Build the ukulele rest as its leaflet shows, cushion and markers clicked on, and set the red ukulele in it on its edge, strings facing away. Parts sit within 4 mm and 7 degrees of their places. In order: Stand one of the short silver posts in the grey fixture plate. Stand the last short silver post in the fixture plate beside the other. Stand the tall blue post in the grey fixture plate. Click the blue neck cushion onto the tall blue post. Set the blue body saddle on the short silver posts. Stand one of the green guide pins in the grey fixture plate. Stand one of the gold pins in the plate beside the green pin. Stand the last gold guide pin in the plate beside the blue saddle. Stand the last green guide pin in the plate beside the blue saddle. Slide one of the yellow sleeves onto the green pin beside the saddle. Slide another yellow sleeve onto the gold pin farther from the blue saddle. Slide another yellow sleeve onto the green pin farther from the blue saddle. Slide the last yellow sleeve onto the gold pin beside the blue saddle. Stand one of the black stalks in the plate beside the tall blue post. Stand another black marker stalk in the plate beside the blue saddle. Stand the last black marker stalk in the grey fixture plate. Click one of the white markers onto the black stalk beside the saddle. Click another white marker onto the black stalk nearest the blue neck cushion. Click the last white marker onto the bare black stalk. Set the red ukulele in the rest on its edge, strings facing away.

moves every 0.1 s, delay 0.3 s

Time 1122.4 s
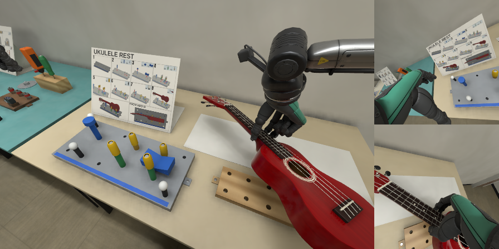C543 R550573320476596487587527542035t515522624i523571625m506572625r490542556l478542551e611511269 L397538329500600500499500400096t515512623i521394624m504394625r487393622l472396602e373531235 E500536

R493494494495486507500
R492494495494486507500
R491494495494486507500
R490494496493486507500e500499500
R489494497492486507500
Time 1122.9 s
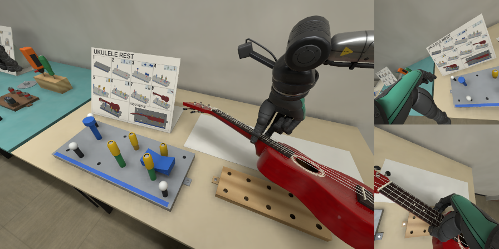C543 R546570316470591470568542560035t515522624i523571625m506572625r490542556l478542551e614513266 L397538329500600500499500400096t515512623i521394624m504394625r487393622l472396602e373531235 E500536

R487494499492487507500
R486494500491487507500
R485495500490488507500
R483495501489489507500
R480495503488492507500
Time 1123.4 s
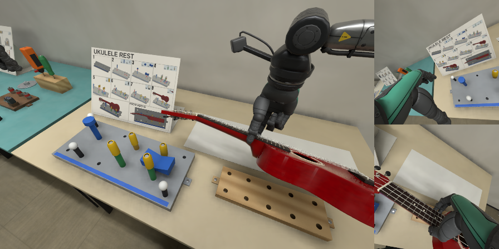C543 R540567314469581450544559567035t515522624i523571625m506572625r490542556l478542551e612513270 L397538329500600500499500400096t515512623i521394624m504394625r487393622l472396602e373531235 E500536

R479495504486496507500
R478495505485499507500
R477496506485500507500e479502519
R476497507485500508500t504529491m500485495r500501499
R476497507485500508500
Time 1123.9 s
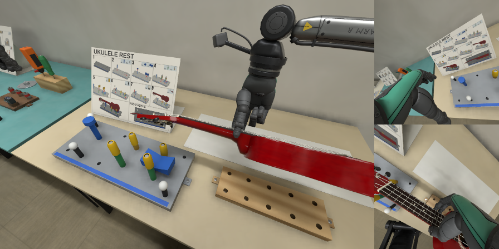C543 R529564315467561428527579555034t515522624i523571625m506572625r490542556l478542551e603515280 L397538329500600500499500400096t515512623i521394624m504394625r487393622l472396602e373531235 E500536

R475497508485500507500
R474497509485501507500
R473497509485501507500
R474497508486500507500
R478497507488500506500
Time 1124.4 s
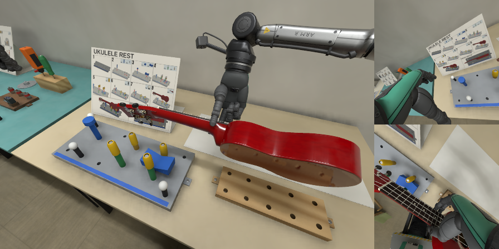C543 R513562319460531414514595527034t516522624i523571625m506572625r490543556l478542551e590520291 L397538329500600500499500400096t515512623i521394624m504394625r487393622l472396602e373531234 E500536

R481498506490501505500
R481498505492501504500
R481497505492500504500
R481497506492500504500
R483498505493500503500
